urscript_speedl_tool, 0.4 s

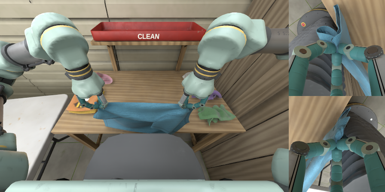R 170 314 230, 0 100 0, 0 0 -100, 1, tips 0 -9 143, 7 4 142, -7 4 142. L -178 314 230, 0 100 -1, 0 1 100, 2, tips 0 9 143, 8 -5 142, -7 -4 142. Base. Head 0 48. Camera 541, 0 75 67, 100 0 0

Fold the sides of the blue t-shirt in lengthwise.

speedl(in_tool([0.000, -0.095, 0.079, 0.00, 0.00, 0.00]), a=5) # right
rq_move(203) # right
set_thumb([0.000, 0.000, 0.000]) # right
set_index([0.000, 0.000, 0.000]) # right
set_middle([0.000, 0.000, 0.000]) # right
speedl(in_tool([-0.001, 0.094, 0.078, 0.00, 0.00, 0.00]), a=5) # left
rq_move(205) # left
set_thumb([0.000, 0.000, 0.000]) # left
set_index([0.000, 0.000, 0.000]) # left
set_middle([0.000, 0.000, 0.000]) # left
set_base([0.000, 0.000, 0.000])
set_head([0.00, 0.00])
